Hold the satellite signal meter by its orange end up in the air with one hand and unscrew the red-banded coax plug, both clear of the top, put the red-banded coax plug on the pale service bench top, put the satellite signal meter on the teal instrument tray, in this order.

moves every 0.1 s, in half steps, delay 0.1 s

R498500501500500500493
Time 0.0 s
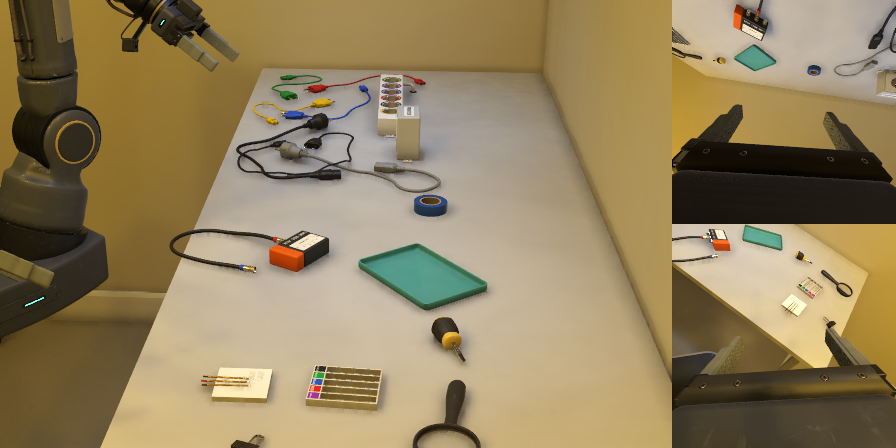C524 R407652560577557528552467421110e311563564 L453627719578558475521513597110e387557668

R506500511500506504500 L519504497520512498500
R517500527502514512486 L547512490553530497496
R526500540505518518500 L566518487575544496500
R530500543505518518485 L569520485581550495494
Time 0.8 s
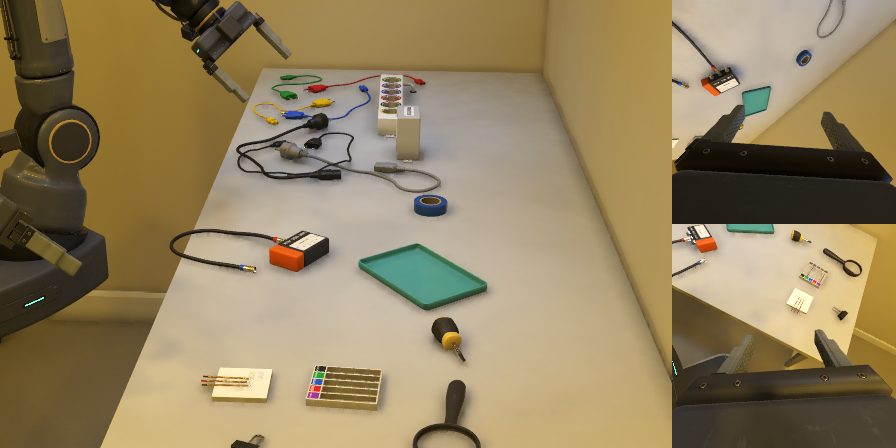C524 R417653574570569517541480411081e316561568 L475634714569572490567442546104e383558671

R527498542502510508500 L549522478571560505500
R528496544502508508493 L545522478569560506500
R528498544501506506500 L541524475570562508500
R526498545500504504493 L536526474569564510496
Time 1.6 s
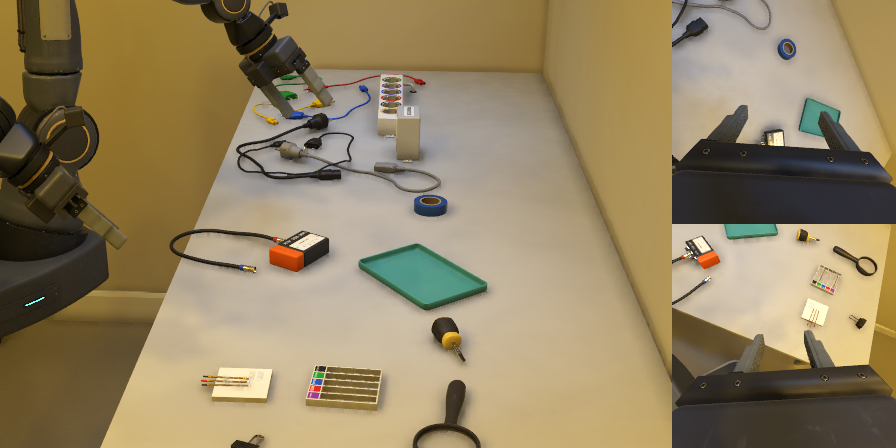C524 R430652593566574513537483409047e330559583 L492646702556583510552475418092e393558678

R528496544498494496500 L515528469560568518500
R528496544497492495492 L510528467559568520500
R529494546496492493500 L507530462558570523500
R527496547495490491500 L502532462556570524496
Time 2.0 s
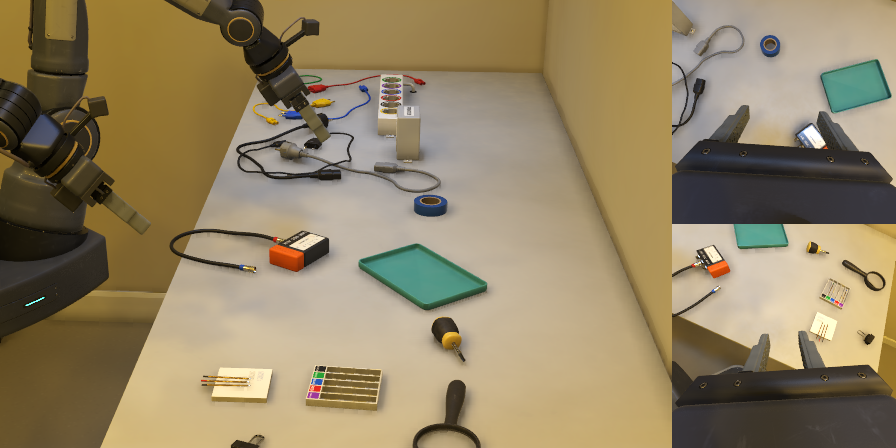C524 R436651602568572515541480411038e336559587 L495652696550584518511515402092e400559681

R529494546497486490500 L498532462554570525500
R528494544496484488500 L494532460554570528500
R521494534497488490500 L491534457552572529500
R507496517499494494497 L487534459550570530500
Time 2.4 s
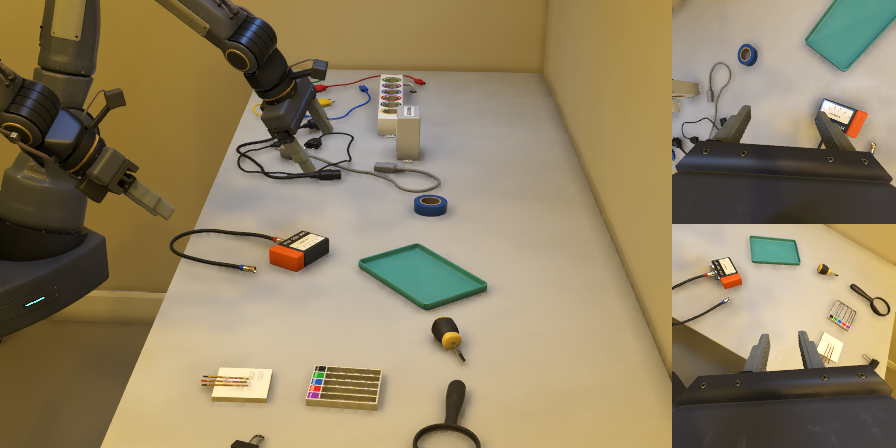C524 R442651610571568519547474416038e342560586 L495659687545585527457547423088e407561687

L482536455551572531500
R496498497500500500500 L477536453550570534500e558528532
L473536453549570535500
L467540452548572538500
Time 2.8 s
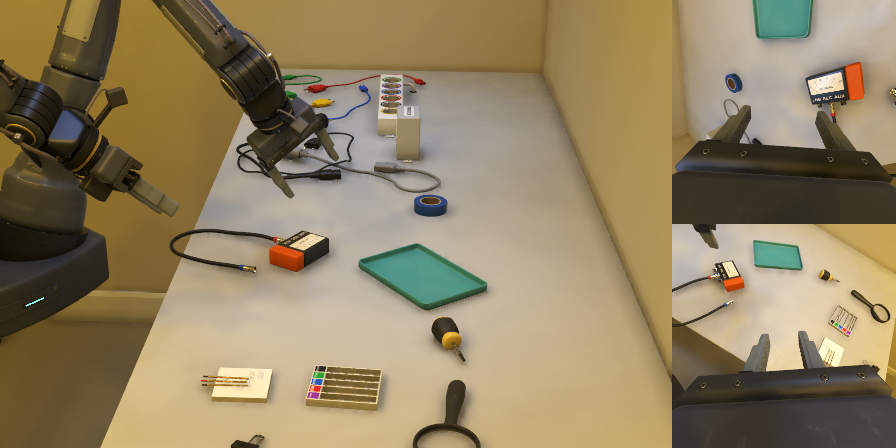C524 R442651611571567520548474416035e342560586 L490667678540584536416550477088e419567693

L465540448546570539500
L460540447544568540500
L454542445543568542500
L449544443543568545500e591558483
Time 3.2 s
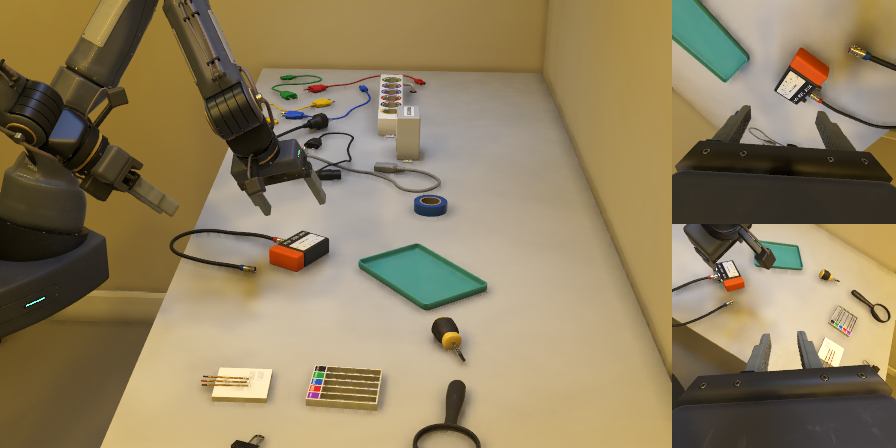C524 R442651611571567520548474416035e342560586 L481677665535582545411515542088e436576693

L459532458531550533500
L478514480516524517500
hold
hold
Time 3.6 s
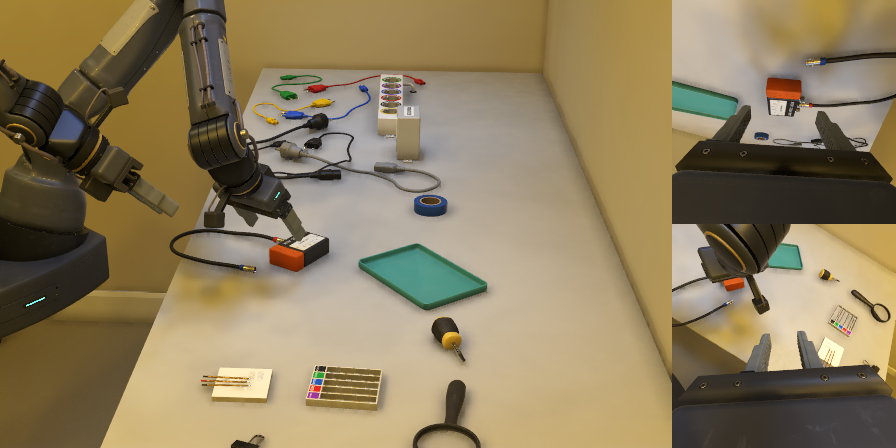C524 R442651611571567520548474416035e342560586 L477681661534581548418499558088e445582691

hold
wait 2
R496498500 L497496499
hold
hold
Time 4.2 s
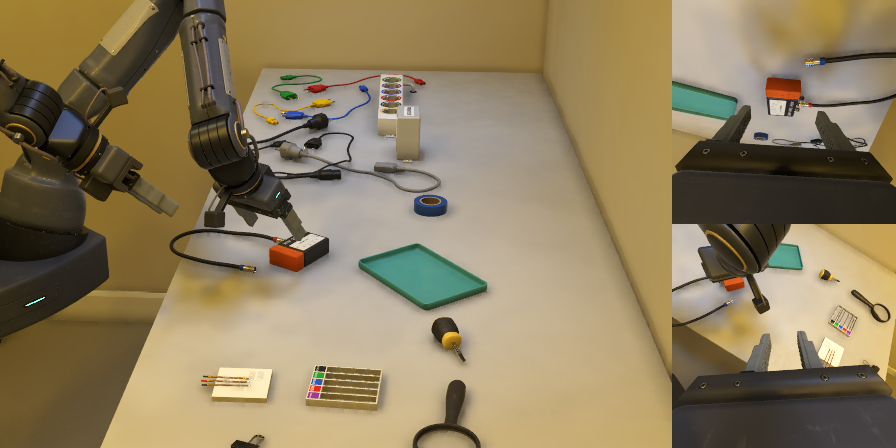C524 R442651611571567520548474416035e342560586 L478680661533581548418500557088e445582691

hold
L502518504499500498497
L505538509
L508546511500500500500
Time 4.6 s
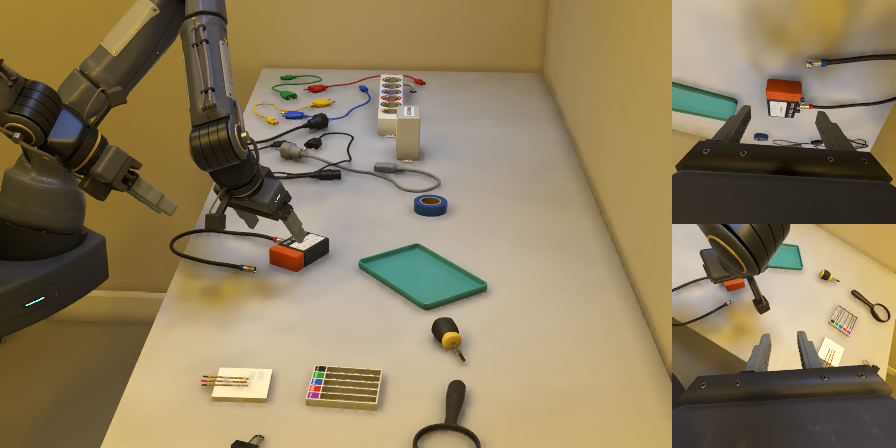C524 R442651611571567520548474416035e342560586 L478684662534581548418500557088e447584691

L508544511
L506536511500500500496
L506530511500500500495
L506530511e518526508
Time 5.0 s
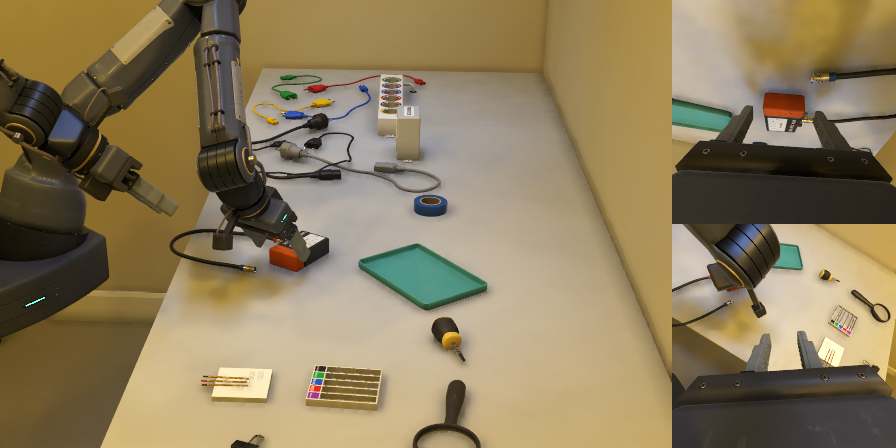C524 R442651611571567520548474416035e342560586 L480693664533581548418500557080e452590691

L505526509e516526509
L501516506
R497498499
hold
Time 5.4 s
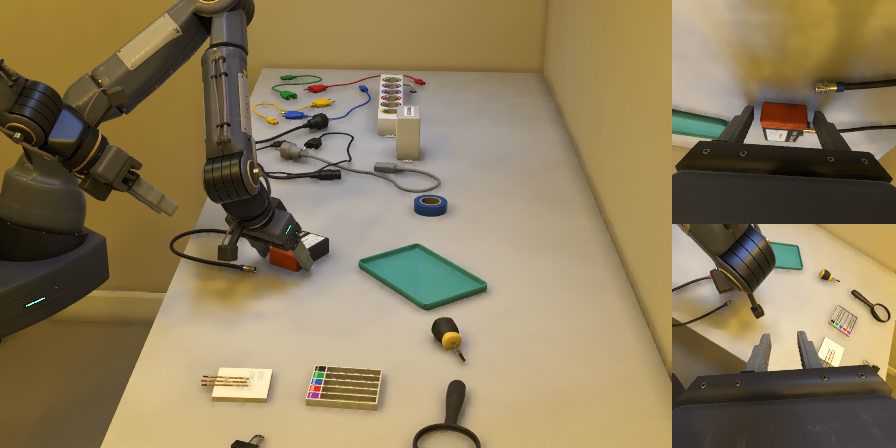C524 R442651611571567520548474416035e342560586 L481697665533581548418500557080e454594692

L497498499500500500460
L498498501500500500460
L498498501500500500460
hold
L497498499499500498460
L497498499499500498460
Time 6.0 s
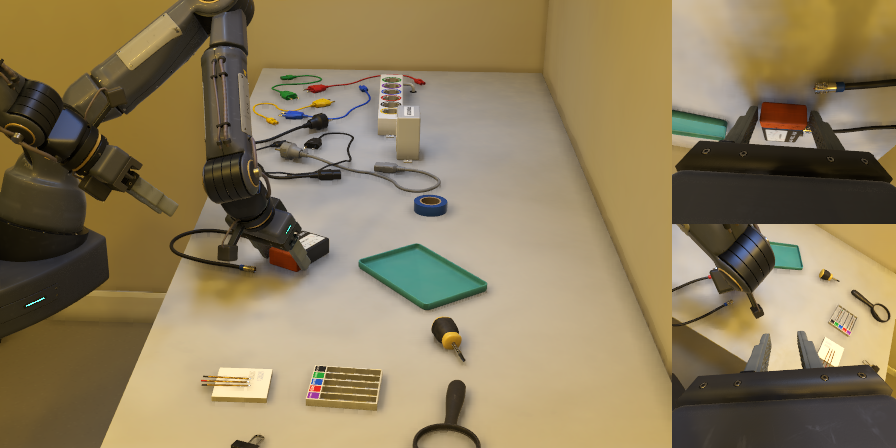C524 R442651611571567520548474416035e342560586 L481697666533581548418500557060e454594692

L497498499500500500490
L497498499500500500490
L498498501500500500490
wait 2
L497498499
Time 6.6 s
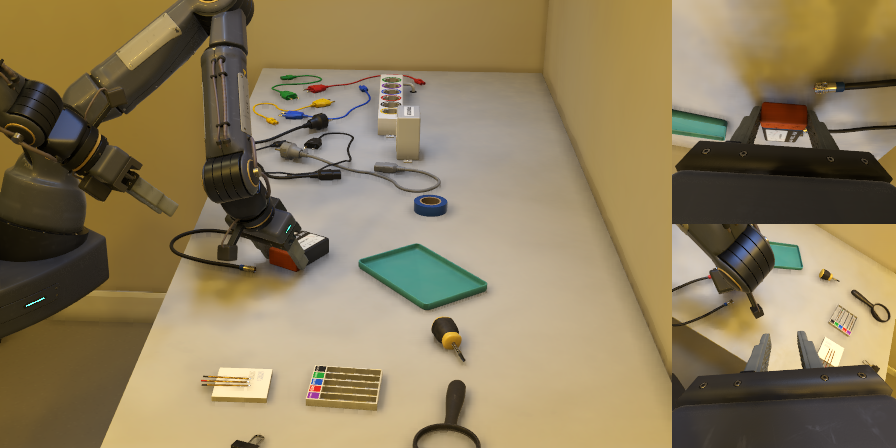C524 R442651611571567520548474416035e342560586 L481697666533581548418500557059e454594692

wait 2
L498464496494492501500
L502432495488482502500
L503422494481474503500
L505432488478466505500
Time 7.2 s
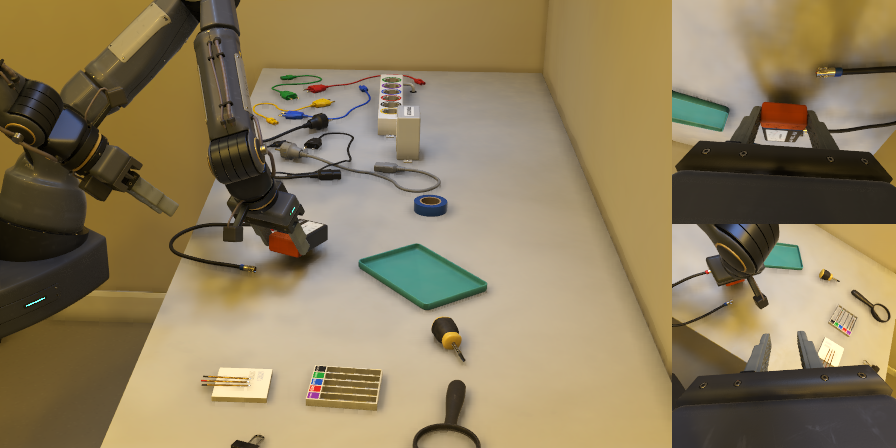C524 R442651611571567520548474416035e342560586 L482686665527586544412503548059e446585694

L507444487474462507500e461472516
L508456485473462505500
L508464485473462505500
R500498504499498498500 L508468485473462505500
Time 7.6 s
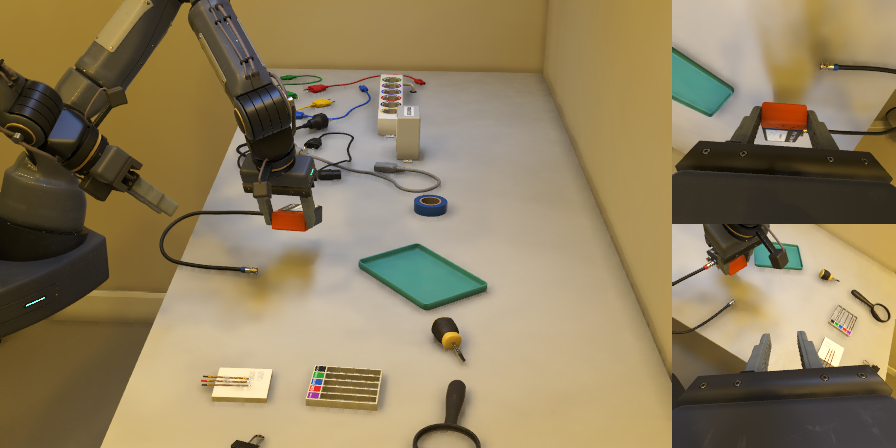C524 R442651611571567520548474416035e342560586 L484677661512594532402505521059e439580697

R517496527494488489500 L508472485473464505500
R534494554491476480500 L509474486473462505500
R543492568490466473500 L508476485474462507500
R543490570489462472500 L509476484474462507500
